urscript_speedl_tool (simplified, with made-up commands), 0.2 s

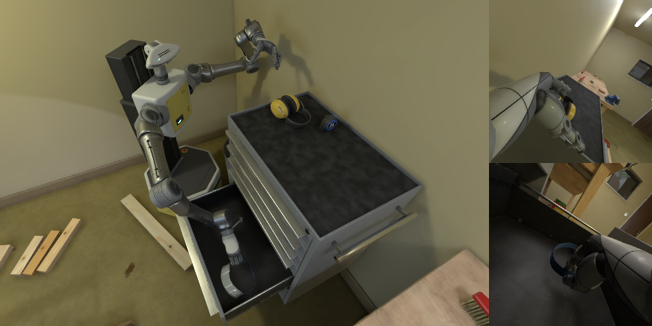R -34 1246 450, 16 94 -28, 24 -32 -92, 2, tips 17 39 134, 24 58 135, 6 55 134, -11 60 131. L 82 518 1073, -29 40 -87, -93 10 35, 104, tips 9 10 133, 25 -112 135, 7 -113 135, -11 -113 131. Camera 1660, 0 75 66, 100 0 0

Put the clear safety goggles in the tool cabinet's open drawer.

right: speedl(in_tool([-0.003, -0.023, 0.061, 0.00, 0.00, 0.00]), a=5)
right: rq_move(255)
right: set_thumb([-0.005, -0.001, 0.000])
right: set_index([0.000, 0.000, 0.000])
right: set_middle([0.000, 0.000, 0.000])
right: set_ring([0.000, 0.000, 0.000])
left: speedl(in_tool([0.000, 0.000, 0.000, 0.00, 0.00, 0.00]), a=5)
left: rq_move(0)
left: set_thumb([0.000, 0.000, 0.000])
left: set_index([0.000, 0.000, 0.000])
left: set_middle([0.000, 0.000, 0.000])
left: set_ring([0.000, 0.000, 0.000])
